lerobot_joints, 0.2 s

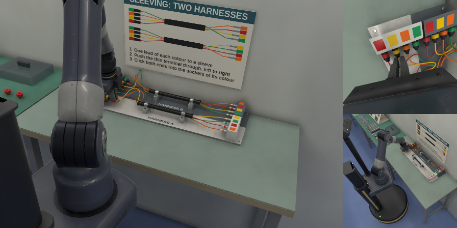R joints -29 40 93 -11 33 122, 498 218 39, 26 2 -97, 96 10 26, 6. Torso joints 456. Base. Camera -380 -430 691, 76 34 -55, 44 -89 6
{"j1.pos": -29.2, "j2.pos": 40.2, "j3.pos": 93.4, "j4.pos": -11.3, "j5.pos": 33.0, "j6.pos": 122.3, "grip.pos": 5, "t1.pos": 456.2, "forward.pos": 0.0, "left.pos": 0.0, "turn_left.pos": 0.0}

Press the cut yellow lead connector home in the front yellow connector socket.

{"j1.pos": -29.3, "j2.pos": 40.2, "j3.pos": 93.4, "j4.pos": -11.3, "j5.pos": 33.0, "j6.pos": 122.4, "grip.pos": 7, "t1.pos": 456.1, "forward.pos": 0.0, "left.pos": 0.2, "turn_left.pos": 0.0}
